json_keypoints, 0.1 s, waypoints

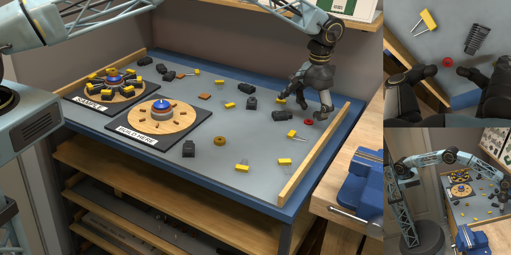R 762 -574 52, 0 0 -100, 63 77 0, 40, tips 0 -33 158, 30 118 163, 0 30 160, -30 124 157. Camera -413 -760 718, 75 39 -54, 46 -89 0
{"arm": {"points": [762.2, -573.7, 171.7, 743.1, -596.9, 51.7, 781.2, -550.4, 51.7], "thumb": [0.0, -33.1, 158.4], "index": [30.3, 118.3, 162.6], "middle": [0.0, 30.3, 160.0], "ring": [-30.3, 124.4, 157.3]}}

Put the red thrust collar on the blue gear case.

{"arm": {"points": [761.4, -572.8, 171.6, 743.7, -596.3, 51.5, 781.5, -550.0, 51.7], "thumb": [0.0, -32.6, 158.2], "index": [30.3, 124.6, 157.3], "middle": [0.0, 30.4, 159.6], "ring": [-30.3, 124.8, 157.1]}}
